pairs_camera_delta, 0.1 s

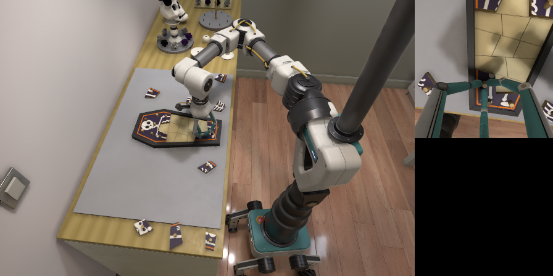R -24 -16 1096, 1 60 80, 46 -71 53, 11, tips 0 -11 199, 11 6 199, -11 7 199. Base. Camera 920, -1 -60 -80

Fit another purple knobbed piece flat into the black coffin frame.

position x=-2 y=-23 z=-3 rotation rx=+0.0 ry=+0.9 rz=+1.2 grip=+12 thumb thumb_x=+0 thumb_y=-6 thumb_z=+0 index index_x=+5 index_y=+3 index_z=+0 middle middle_x=-4 middle_y=+2 middle_z=+0
